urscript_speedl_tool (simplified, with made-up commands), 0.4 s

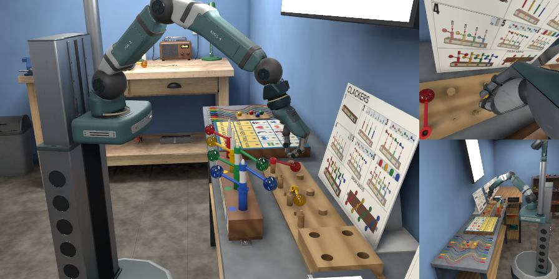R 220 420 1122, -11 95 28, 70 28 -66, 0, tips 15 40 124, 24 56 125, 6 53 125. Base. Camera 541, -1 32 95, 100 2 0

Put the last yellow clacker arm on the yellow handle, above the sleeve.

speedl(in_tool([-0.042, 0.037, -0.010, -0.11, 0.09, 0.12]), a=5)
rq_move(146)
set_thumb([0.000, -0.058, 0.000])
set_index([0.000, 0.051, 0.000])
set_middle([0.000, 0.060, 0.000])
set_base([0.000, 0.000, 0.000])
